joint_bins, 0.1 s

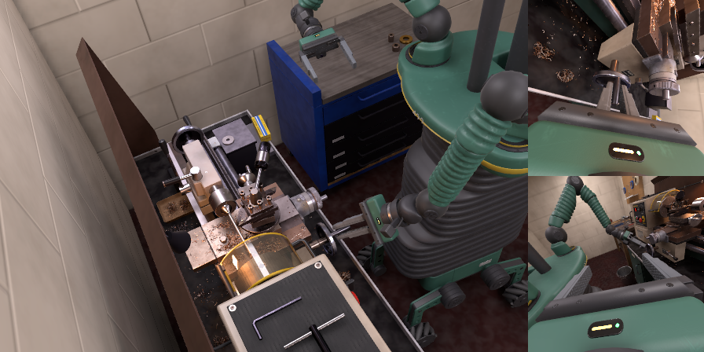R joints 65 39 27 113 41 90 38, 364 -219 1140, 4 98 -19, 99 -6 -8, 110. L joints 38 44 19 127 119 39 56, 544 190 962, 68 -45 -57, 5 -75 66, 17. Torso joints 703. Base. Camera 853 905 2068, -13 -66 -74, -93 34 -14

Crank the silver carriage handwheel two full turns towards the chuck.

128 128 128 127 128 128 128 255 130 136 128 124 129 129 122 0 128 128 128 128
